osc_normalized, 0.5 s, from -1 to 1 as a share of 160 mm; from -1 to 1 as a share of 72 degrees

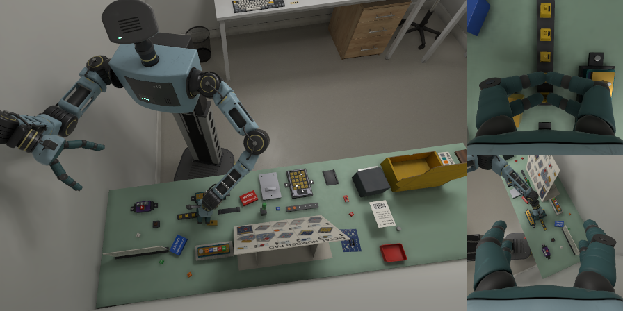R 510 -15 1400, 1 64 -76, 100 -7 -4, 112, tips 19 -66 131, 19 66 131, -19 66 131, -19 -66 131. L 460 219 837, 13 -37 -92, -94 -34 0, 0, tips 19 7 108, 19 -6 108, -19 -10 109, -19 10 109. Base. Camera 703 518 2055, -43 -16 -89, -23 97 -6

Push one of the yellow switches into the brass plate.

[-0.002, 0.001, 0.001, 0.000, 0.000, 0.000, -1.00, 0.000, 0.000, 0.000, 0.000, 0.000, 0.000, 0.000, 0.000, 0.000, 0.000, 0.000, 0.000, -0.424, 0.167, 0.237, -0.075, -0.027, -0.006, 0.99, 0.000, 0.000, 0.000, 0.000, -0.011, 0.005, 0.000, -0.012, 0.006, 0.000, 0.012, 0.006, 0.000, 0.000, 0.000]
